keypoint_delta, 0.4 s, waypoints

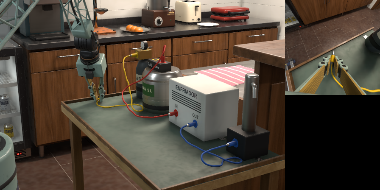R -221 622 1982, 8 89 44, 99 0 -16, 15. Camera 651, 0 30 95, 100 1 0

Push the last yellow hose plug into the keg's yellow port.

R500490500515500498486500502
